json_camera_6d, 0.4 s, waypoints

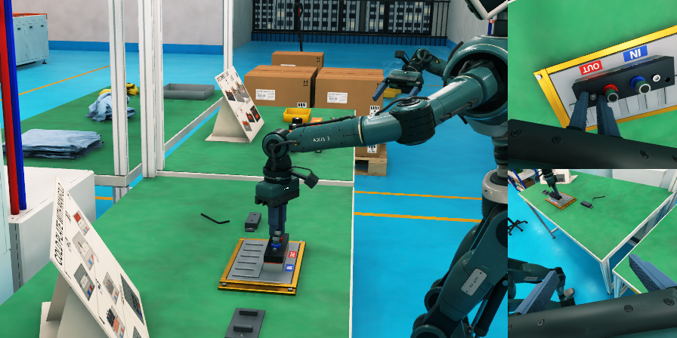R 453 -231 2267, -57 70 -43, -73 -19 66, 110. L 54 143 1612, -1 96 26, -63 20 -75, 15. Base. Camera 626, 2 -97 -26
{"right": {"position": [0.453, -0.231, 2.267], "rotation": [-0.380, -0.692, -0.614, -0.725, -0.189, 0.662], "gripper": 0.110}, "left": {"position": [0.054, 0.143, 1.612], "rotation": [0.778, 0.171, -0.605, -0.629, 0.201, -0.751], "gripper": 0.015}, "base": [0.000, 0.000, 0.000]}

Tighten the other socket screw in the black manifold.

{"right": {"position": [0.453, -0.231, 2.267], "rotation": [-0.381, -0.692, -0.614, -0.725, -0.188, 0.662], "gripper": 0.110}, "left": {"position": [0.056, 0.143, 1.614], "rotation": [0.391, 0.240, -0.889, -0.921, 0.097, -0.378], "gripper": 0.000}, "base": [0.000, 0.000, 0.000]}
